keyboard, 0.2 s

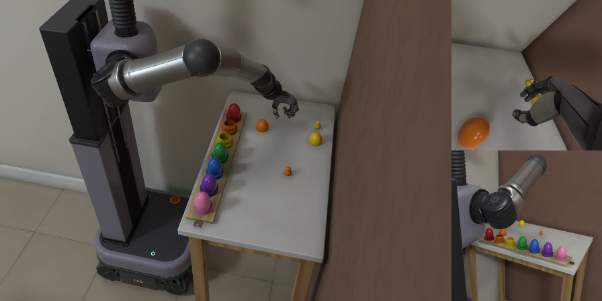R 193 908 1100, -1 100 0, 98 1 19, 26, tips 13 20 104, 20 59 105, 5 59 105, -8 34 55. Base. Camera 1796, 0 70 72, 100 0 0

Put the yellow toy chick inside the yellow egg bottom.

> d44 w4 e5 x5 thumb 0 2 0 middle 0 -1 0
